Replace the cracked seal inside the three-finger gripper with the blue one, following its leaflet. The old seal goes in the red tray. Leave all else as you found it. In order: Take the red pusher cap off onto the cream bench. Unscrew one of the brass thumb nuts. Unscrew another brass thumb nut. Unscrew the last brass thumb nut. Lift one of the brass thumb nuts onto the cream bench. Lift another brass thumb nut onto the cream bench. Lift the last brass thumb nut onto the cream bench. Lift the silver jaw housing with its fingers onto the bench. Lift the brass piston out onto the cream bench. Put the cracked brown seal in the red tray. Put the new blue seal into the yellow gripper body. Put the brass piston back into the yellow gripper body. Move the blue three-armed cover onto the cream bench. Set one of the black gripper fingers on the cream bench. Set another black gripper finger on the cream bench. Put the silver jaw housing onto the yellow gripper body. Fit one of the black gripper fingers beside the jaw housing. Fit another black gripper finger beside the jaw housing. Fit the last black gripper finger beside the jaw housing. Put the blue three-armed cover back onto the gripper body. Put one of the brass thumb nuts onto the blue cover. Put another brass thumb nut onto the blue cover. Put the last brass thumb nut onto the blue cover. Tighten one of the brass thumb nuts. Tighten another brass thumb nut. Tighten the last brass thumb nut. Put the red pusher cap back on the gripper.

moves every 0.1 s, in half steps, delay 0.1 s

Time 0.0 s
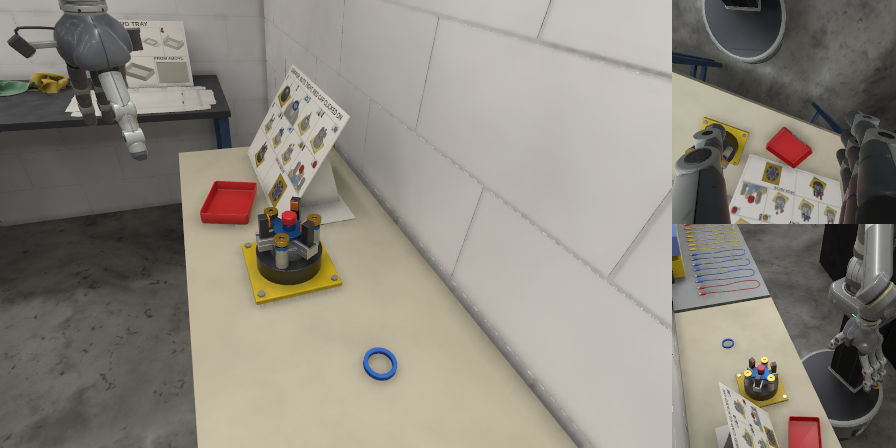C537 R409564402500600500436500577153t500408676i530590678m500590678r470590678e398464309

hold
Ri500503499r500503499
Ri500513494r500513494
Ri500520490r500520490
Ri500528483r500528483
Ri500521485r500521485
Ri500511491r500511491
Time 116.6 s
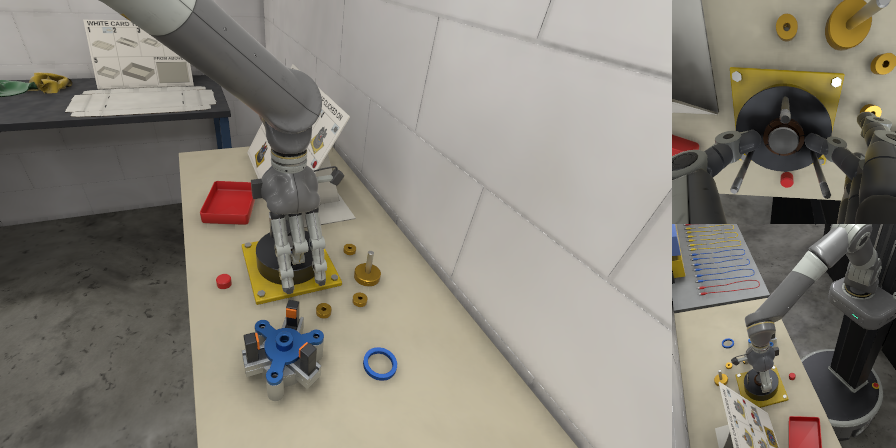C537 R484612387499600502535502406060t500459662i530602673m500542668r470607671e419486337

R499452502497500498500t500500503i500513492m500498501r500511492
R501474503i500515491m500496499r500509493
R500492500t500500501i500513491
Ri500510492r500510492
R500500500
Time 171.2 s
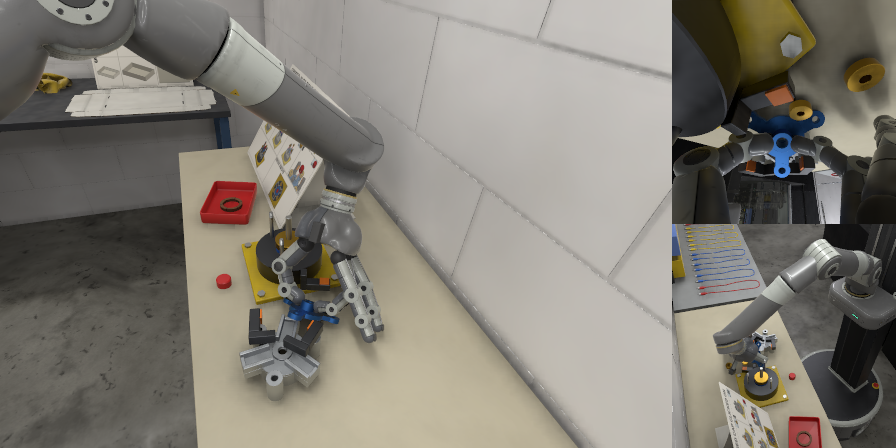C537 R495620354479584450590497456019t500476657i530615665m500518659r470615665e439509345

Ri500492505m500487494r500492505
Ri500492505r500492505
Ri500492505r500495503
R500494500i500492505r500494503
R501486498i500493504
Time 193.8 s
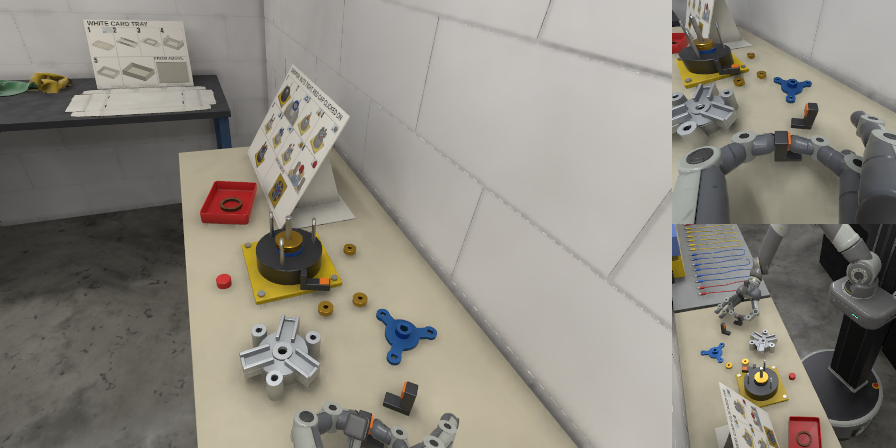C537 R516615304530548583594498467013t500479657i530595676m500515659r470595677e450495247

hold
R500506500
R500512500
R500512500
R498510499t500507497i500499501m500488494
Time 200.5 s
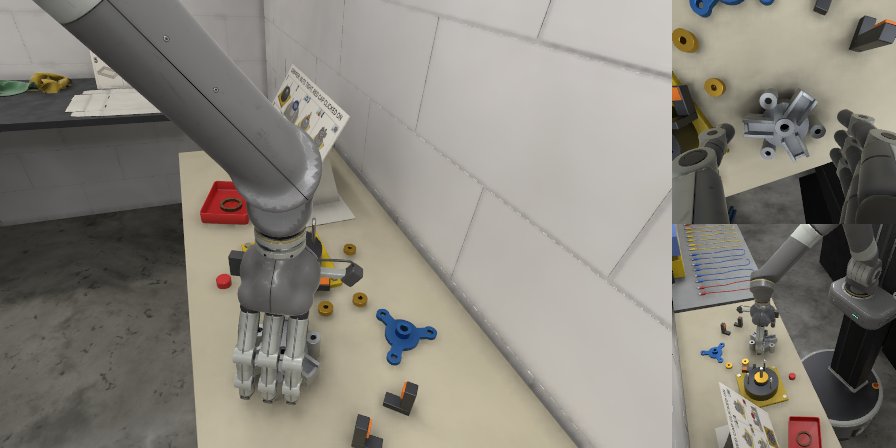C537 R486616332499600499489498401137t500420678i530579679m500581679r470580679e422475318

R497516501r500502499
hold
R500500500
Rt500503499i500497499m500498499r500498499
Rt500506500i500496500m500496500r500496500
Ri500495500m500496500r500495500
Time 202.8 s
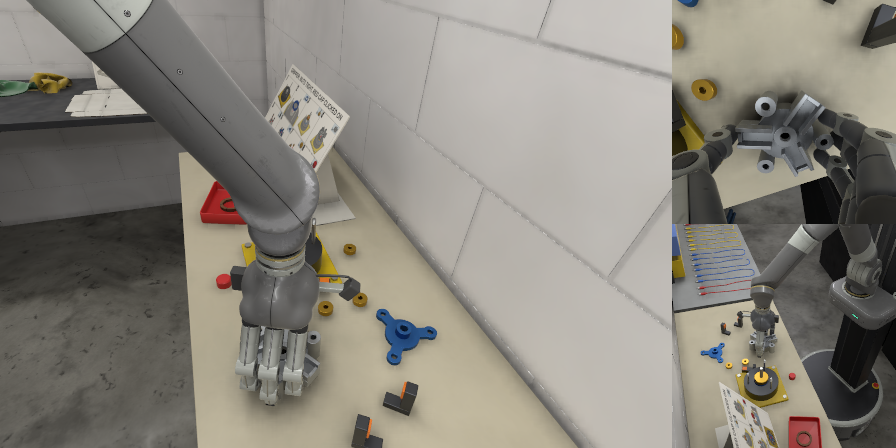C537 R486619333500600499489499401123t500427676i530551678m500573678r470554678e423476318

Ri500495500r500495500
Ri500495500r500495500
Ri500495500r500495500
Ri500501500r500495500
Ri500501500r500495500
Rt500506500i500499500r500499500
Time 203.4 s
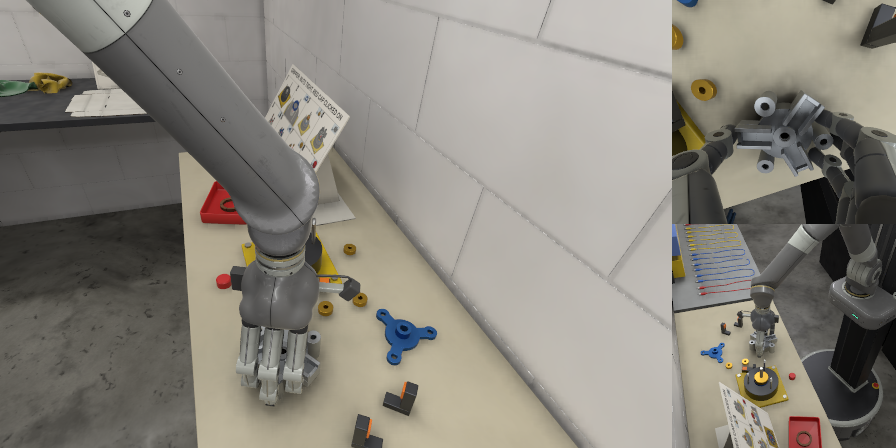C537 R486619332500600499489499401124t500426676i530548678m500573678r470546678e423476318

Rt500524500i500491499m500491501r500493499
Rt500540498i500483498m500482502r500484498
Rt500552493i500475495m500474501r500475495
Ri500474495
Rt500551493i500472495m500472501r500473495
Rm500471501
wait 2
R500488500
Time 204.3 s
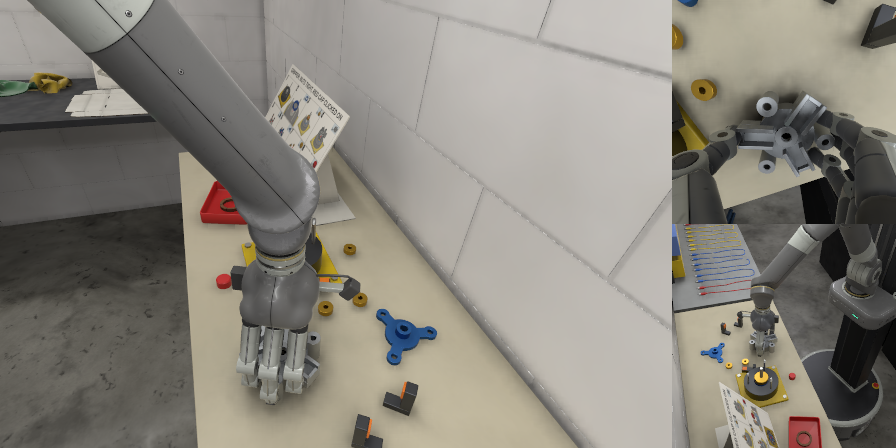C537 R486619333500600499489499401116t500433675i530547678m500572678r470546678e423476319

R500474500
R501456503
R499440509
R499430523
R499428535500502500500
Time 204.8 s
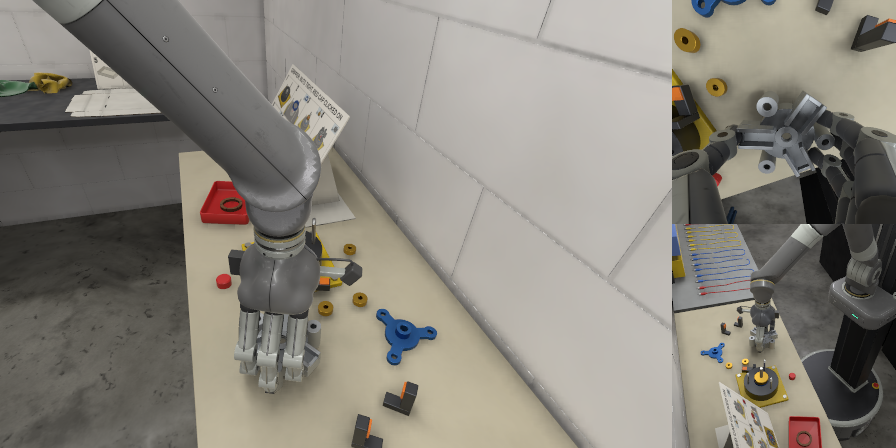C537 R486608334500600499489499401116t500433675i530547678m500572678r470546678e416471314

R498434548
R499440558
R497450564500502500500
R497454569
R495460571500502500500
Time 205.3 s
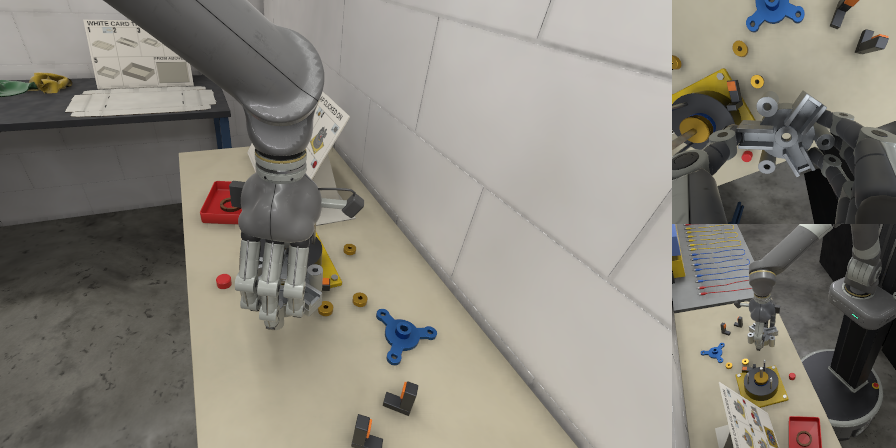C537 R485592349500600499487499401116t500433675i530547678m500572678r470546678e410469315

R497464572
R497468576500502500500
R497472576
R496476578502502501500
R496482578502504501500
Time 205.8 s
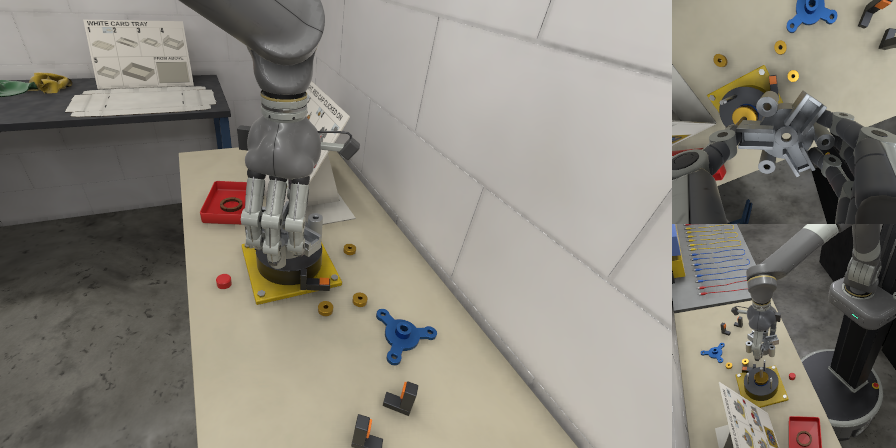C537 R484584370500600499485499401116t500433675i530547678m500572678r470546678e410473323

R497488576
R498498567500502500500
R499512547
R498524525
R499528509
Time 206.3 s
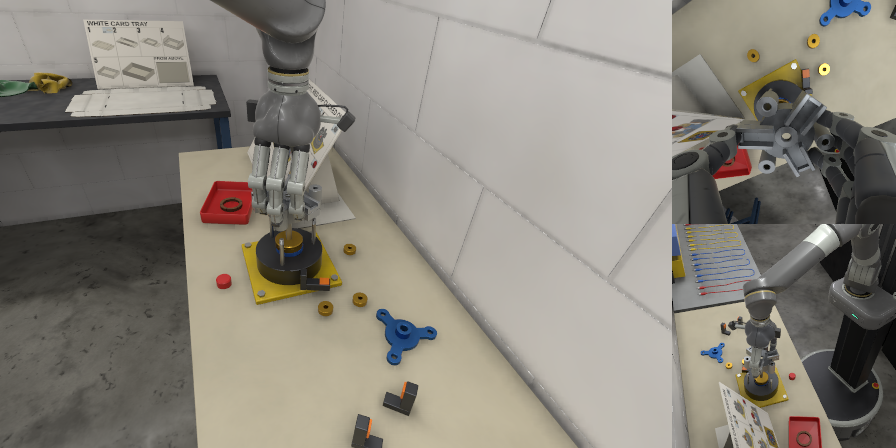C537 R484584388500600498483498401116t500433675i530547678m500572678r470546678e412479333

R500526500
R499516497
hold
hold
hold
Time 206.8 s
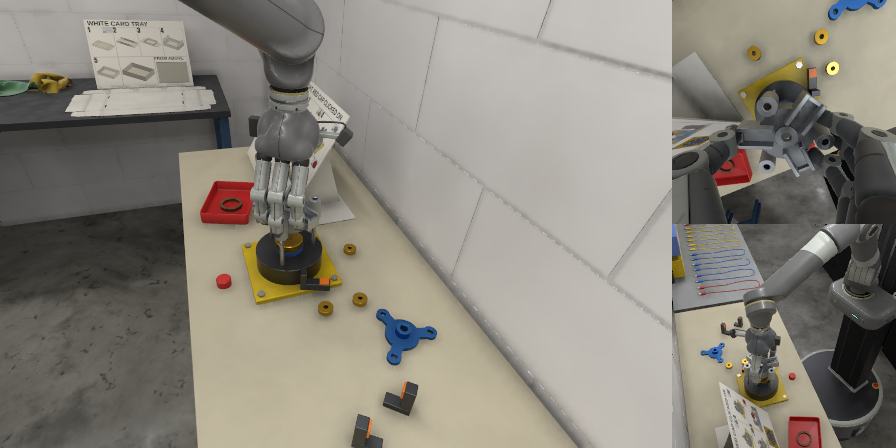C537 R484589388500600499483499401116t500433675i530547678m500572678r470546678e413480334

hold
R500498500
R500500500
R500502500
R500504500
R500504500
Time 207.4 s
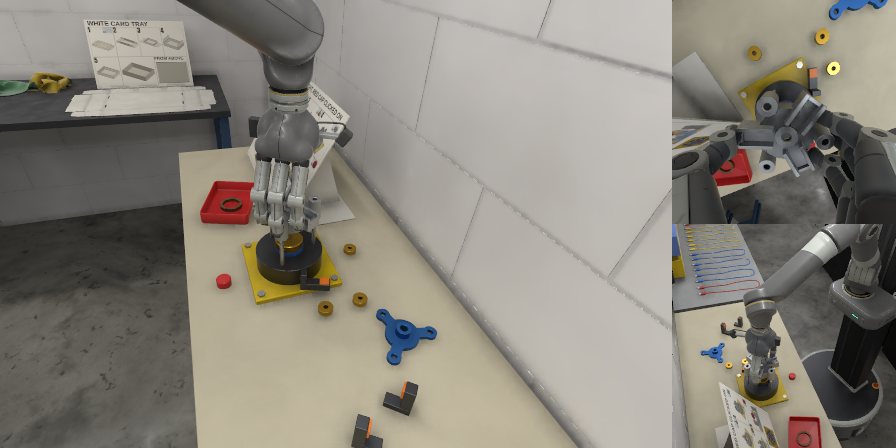C537 R484590388500600499483499401116t500433675i530547678m500572678r470546678e413481334

R500504500
R499504497
R498506499
R500502500
hold
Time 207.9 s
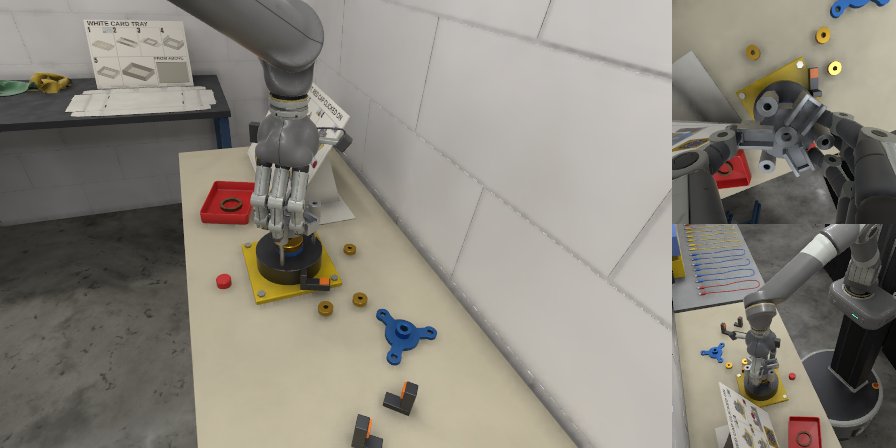C537 R484593388500600499483499401116t500433675i530547678m500572678r470546678e413481335

hold
hold
R500510500
R498524499
R498530499
R500528500
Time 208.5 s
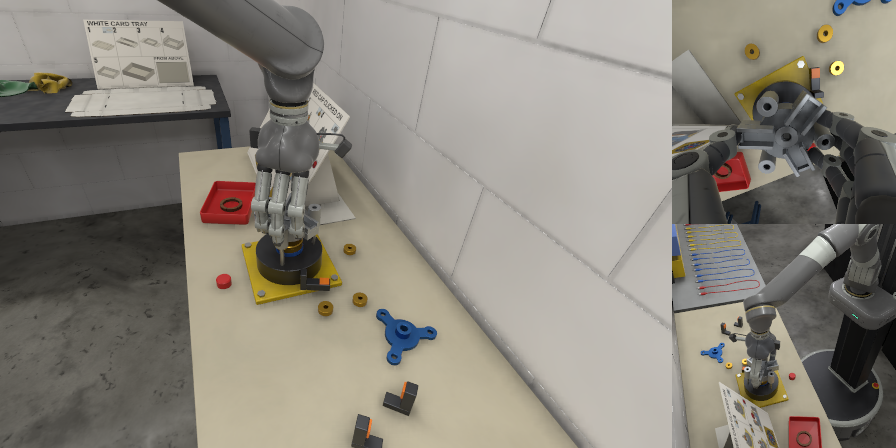C537 R484597388500600499483499401116t500433675i530547678m500572678r470546678e414483336

R500528500
R500528500
R500526500
R500524500
R498512499
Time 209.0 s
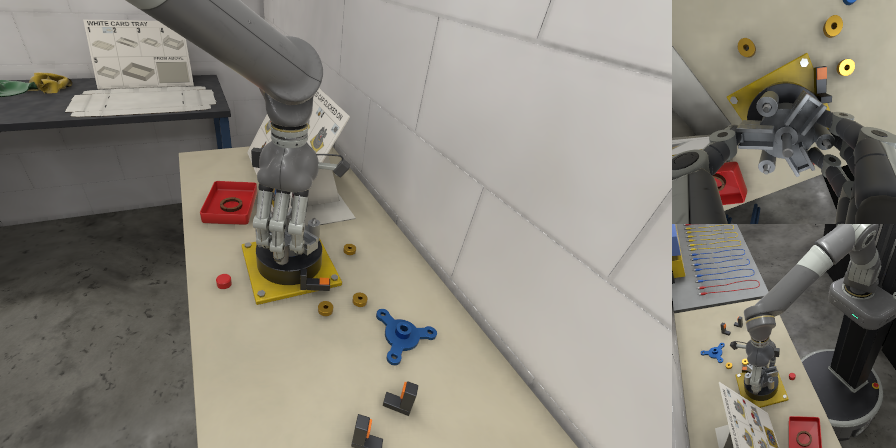C537 R484605388500600499483499401116t500433675i530547678m500572678r470546678e416486339

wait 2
R500498500
R500502500t500539497i500479497m500479502r500479497
Rt500513501i500493500m500493501r500493500
Rt500499500i500501500m500501500r500501500
Rt500498500i500502500m500502500r500502500
Rt500497500i500503500m500503500r500503500
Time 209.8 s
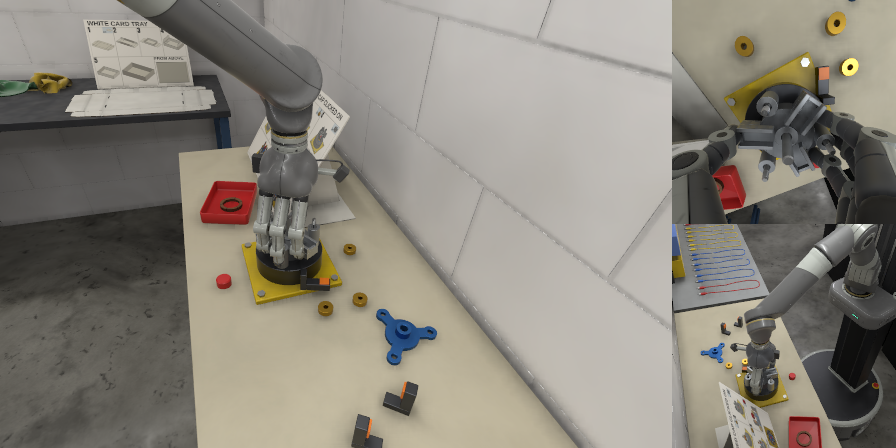C537 R484606388500600499483499401121t500430675i530549678m500574678r470549678e416486339

Rt500497500i500503500m500504500r500504500
Rt500491500i500521500m500511500r500521500
Rt500486500i500529500m500510501r500530500
Rt500489501i500526500m500509501r500527500
Ri500514499m500506500r500514499
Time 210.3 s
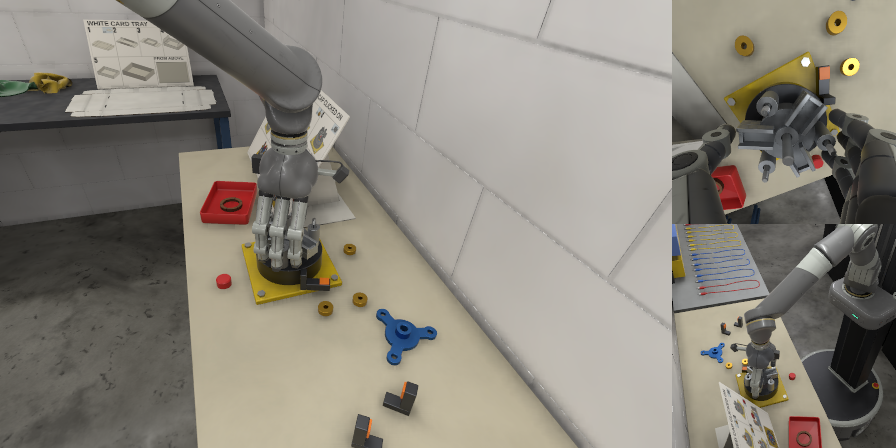C537 R484607388500600499483499401147t500418675i530577679m500587678r470577679e416486339

hold
Rt500499500m500500499
Rm500496500
Rm500495500
R500494500t500498500i500502500m500496500r500502500
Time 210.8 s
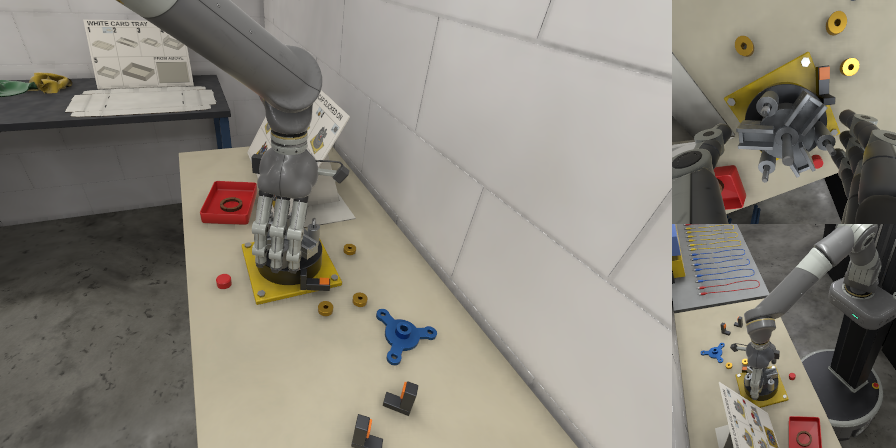C537 R484607388500600499483499401148t500416676i530581678m500586678r470582678e416486339

R500476500m500497500
R500454500t500496500i500505500m500502500r500505500
R500434500
R501424498503500499500i500502500m500502500r500502500
R500434500
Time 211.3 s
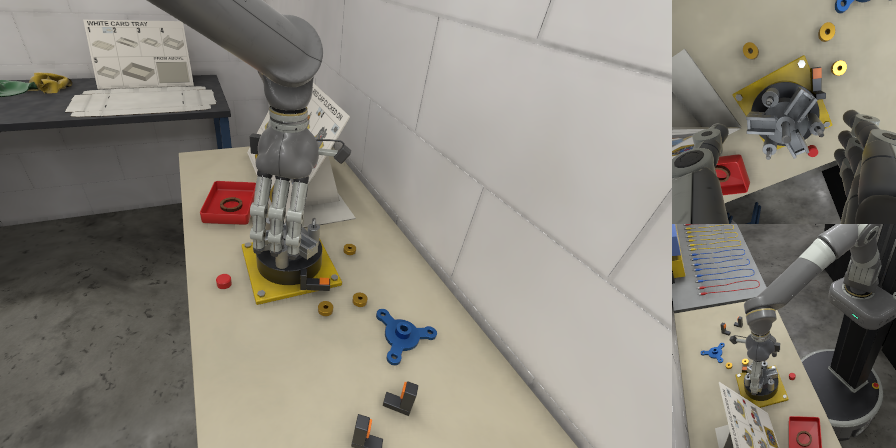C537 R484593388500600500483500401153t500411676i530587678m500587678r470587678e413481334

R500454500
R500478500
hold
hold
hold
hold
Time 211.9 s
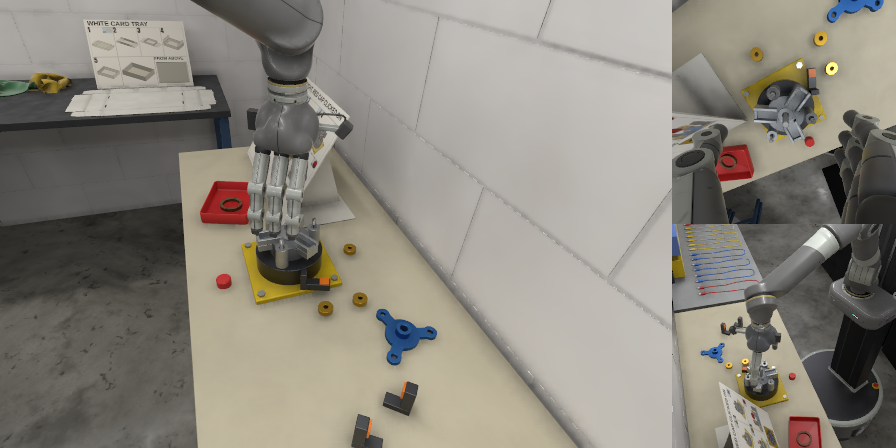C537 R484587388500600500483500401153t500411676i530587678m500587678r470587678e412479332

Ri500506498r500506498
Rt500498500i500515494m500502500r500515494
Rt500497500i500527487m500503500r500527487
Rt500497500i500528485m500503500r500528485
Ri500522486r500522486
Ri500512490r500512490
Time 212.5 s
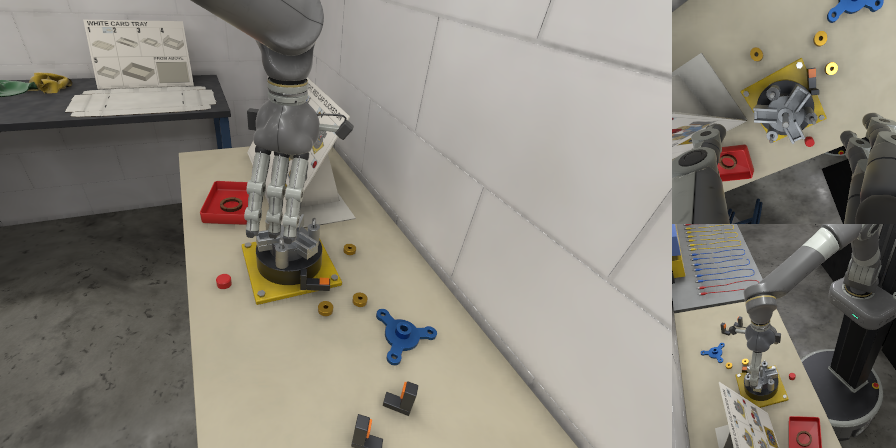C537 R484587388500600500483500401153t500408675i530617664m500590678r470616664e412479333

hold
Ri500503497
R503500499t500505500m500496500
R520502491500498507500t500512500m500488500
R537504483499496513500t500512500m500488500r500501500
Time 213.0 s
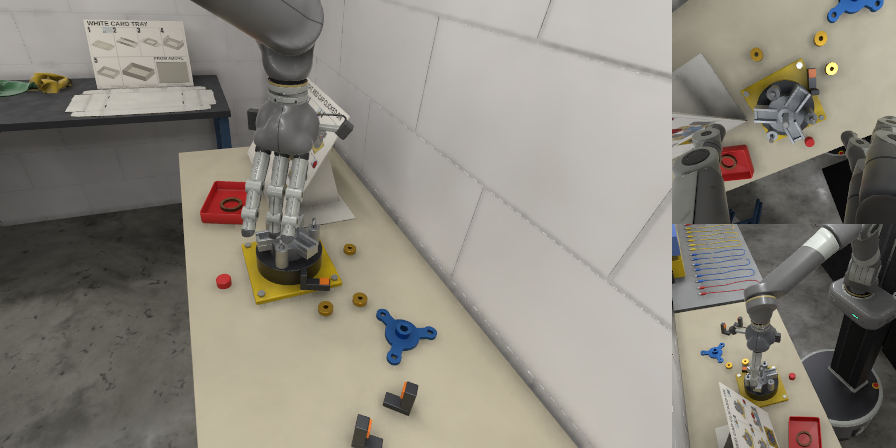C537 R484587388499600500483500401153t500411676i530621660m500587678r470624657e414480333

R550508477499494516500t500510500m500489500
R551508476500494519500t500508500i500503497m500489500
R548512473500494519500t500507500m500489500
R546518472500494519500t500506500m500489500
R539528473500494519500t500506500m500489500
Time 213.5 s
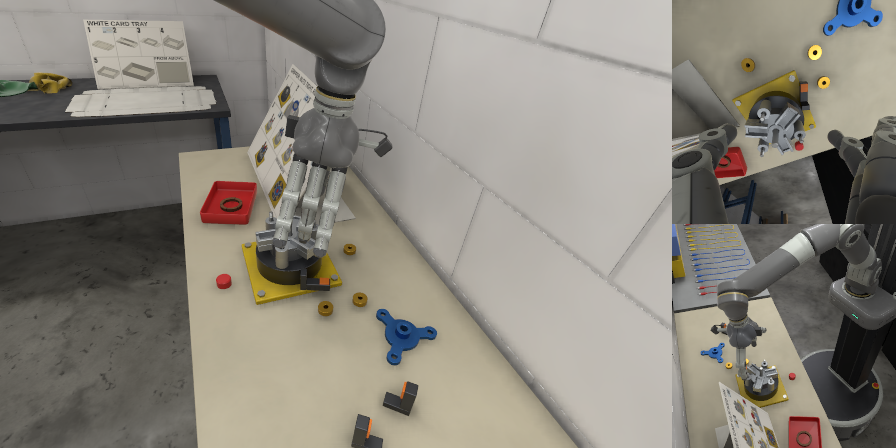C537 R497589381483599498489497401119t500425676i530621661m500568678r470625657e430491335

R532536473500494522500t500507500m500489500
R527540472500494522500t500508500m500489500
R525542471500494519500t500509500m500489500
R522542473500494519500t500509499m500489497
R519544474500494519500t500509499m500488492
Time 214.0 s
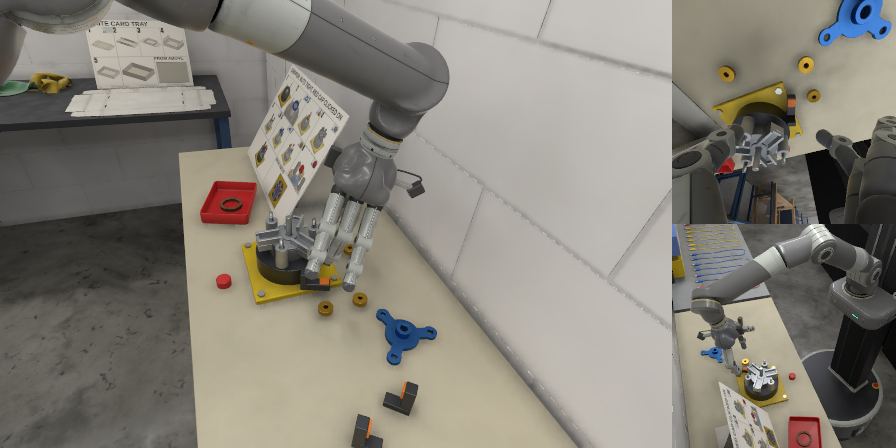C537 R505599374464593496496495400093t500436677i530621661m500551678r470625657e447506334

R515550481499496516500t500509499m500488486
R505552489500496512500t500509500m500488485
R495548497t500509500m500489490
R492540502t500512493m500490495
R494522501t500512489m500498499
